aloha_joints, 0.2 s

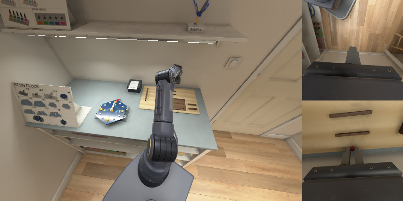R joints 52 51 -40 46 31 60 -21, 300 -799 31, 11 -17 -98, 87 50 1, 12. L joints 61 -33 12 120 -6 76 -21, 171 379 252, 1 0 -100, -48 88 0, 0. Torso joints 535. Base. Head -54 49. Camera 18 -65 686, 39 -53 -75, -81 -59 0
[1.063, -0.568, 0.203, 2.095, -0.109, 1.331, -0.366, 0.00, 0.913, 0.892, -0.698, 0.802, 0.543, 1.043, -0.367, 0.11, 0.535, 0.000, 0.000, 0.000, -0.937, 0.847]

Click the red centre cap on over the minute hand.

[1.063, -0.567, 0.202, 2.093, -0.109, 1.332, -0.367, 0.00, 0.846, 0.837, -0.743, 0.875, 0.550, 1.049, -0.395, 0.00, 0.534, 0.000, 0.000, 0.000, -0.935, 0.847]
